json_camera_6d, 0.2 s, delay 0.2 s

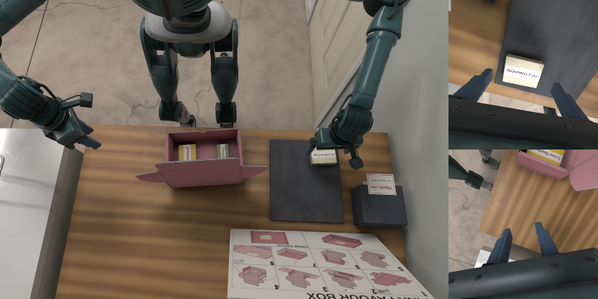R -340 -31 759, 21 31 93, 55 75 -37, 41. L 308 3 885, 2 33 94, -100 4 1, 103. Base. Camera 920, -3 -32 -95
{"right": {"position": [-0.340, -0.031, 0.759], "rotation": [0.806, -0.592, 0.010, 0.552, 0.745, -0.373], "gripper": 0.041}, "left": {"position": [0.308, 0.003, 0.885], "rotation": [0.033, 0.942, -0.334, -0.999, 0.039, 0.011], "gripper": 0.103}, "base": [0.000, 0.000, 0.000]}

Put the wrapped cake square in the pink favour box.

{"right": {"position": [-0.340, -0.031, 0.759], "rotation": [0.806, -0.592, 0.011, 0.553, 0.745, -0.374], "gripper": 0.041}, "left": {"position": [0.309, 0.010, 0.907], "rotation": [0.025, 0.942, -0.334, -0.999, 0.031, 0.014], "gripper": 0.103}, "base": [0.000, 0.000, 0.000]}
